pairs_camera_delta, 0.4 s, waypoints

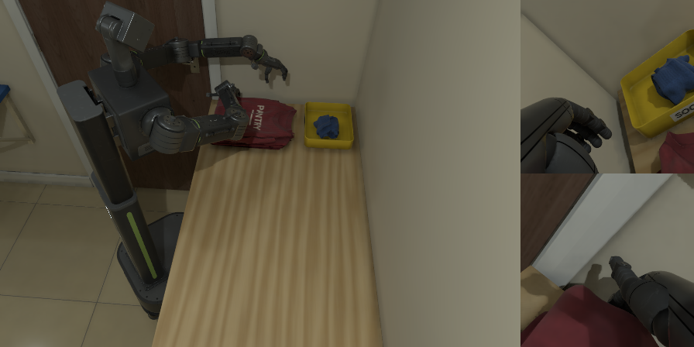R -144 -340 1901, 2 53 85, 15 -84 52, 0, tips 47 87 62, 17 73 105, 3 74 106, -11 74 102, -27 78 91. L 68 -412 1762, 10 63 77, -98 18 -3, 61, tips 13 -2 104, 18 -76 106, 3 -76 105, -11 -77 103, -23 -78 91. Base. Camera 1265, 1 -65 -76

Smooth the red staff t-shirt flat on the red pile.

R: position x=+1 y=-40 z=-29 rotation rx=+7.3 ry=+0.9 rz=-0.8 index index_x=+0 index_y=+0 index_z=+0 middle middle_x=+0 middle_y=+0 middle_z=+0 ring ring_x=+0 ring_y=+0 ring_z=+0 little little_x=+0 little_y=+1 little_z=-1 | L: position x=+0 y=+0 z=+0 grip=+1 thumb thumb_x=+0 thumb_y=-1 thumb_z=+0 index index_x=+0 index_y=+0 index_z=+0 middle middle_x=+0 middle_y=+0 middle_z=+0 ring ring_x=+0 ring_y=+1 ring_z=+0 little little_x=+0 little_y=+0 little_z=+0
